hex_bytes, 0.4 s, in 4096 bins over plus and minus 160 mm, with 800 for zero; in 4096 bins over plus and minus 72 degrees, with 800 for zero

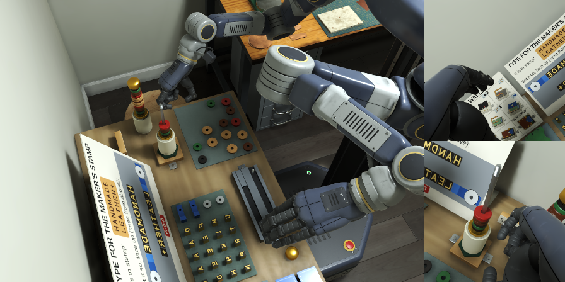R -95 1042 777, 14 94 -31, -89 -2 -46, 25, tips 16 19 107, 16 75 107, 6 44 74, -10 40 66, -21 39 60. L 153 761 302, -25 97 -5, 95 26 18, 96, tips 15 12 123, 21 -106 124, 4 -106 125, -13 -107 122, -28 -104 102. Base. Camera 2022, 0 85 53, 100 0 0

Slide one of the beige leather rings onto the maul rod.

87B694ADF8917DF659BD98008008008008008008008008008008008008008008007FC7FD803800800800000800800800800800800800800800800800800800800800800800800
